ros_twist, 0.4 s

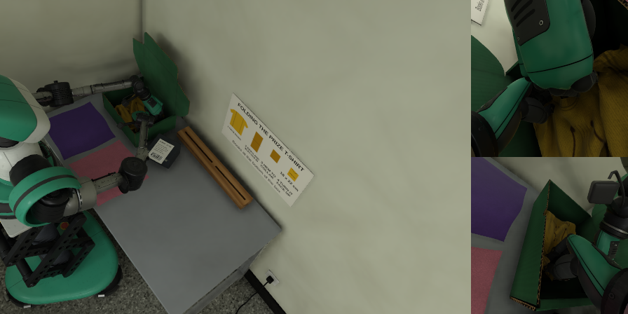R 544 116 41, 5 -1 -100, 33 94 1, 0, tips 14 40 125, 22 50 126, 3 49 126, -13 47 122, -27 49 109. L 645 148 29, 14 21 -97, -30 94 15, 0, tips 15 -46 121, 20 -61 126, 4 -57 125, -13 -52 122, -27 -54 109. Base. Camera -41 -822 1534, 48 30 -82, 74 -64 19

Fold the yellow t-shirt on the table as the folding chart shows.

right_twist: {linear: {x: -0.001, y: 0.005, z: 0.041}, angular: {x: 0.00, y: -0.06, z: 0.00}}
right_gripper: {position: 0.000}
right_thumb: {thumb_x: 0.000, thumb_y: 0.000, thumb_z: 0.000}
right_index: {index_x: 0.000, index_y: 0.000, index_z: 0.000}
right_middle: {middle_x: 0.000, middle_y: 0.000, middle_z: 0.000}
right_ring: {ring_x: 0.000, ring_y: 0.000, ring_z: 0.000}
right_little: {little_x: 0.000, little_y: 0.000, little_z: 0.000}
left_twist: {linear: {x: 0.000, y: 0.000, z: 0.046}, angular: {x: -0.06, y: -0.03, z: 0.00}}
left_gripper: {position: 0.000}
left_thumb: {thumb_x: -0.005, thumb_y: 0.034, thumb_z: 0.022}
left_index: {index_x: 0.000, index_y: -0.016, index_z: 0.011}
left_middle: {middle_x: 0.000, middle_y: -0.008, middle_z: 0.007}
left_ring: {ring_x: 0.000, ring_y: 0.000, ring_z: 0.000}
left_little: {little_x: 0.000, little_y: 0.000, little_z: 0.000}
cmd_vel: {linear: {x: 0.000, y: 0.000}, angular: {z: 0.000}}
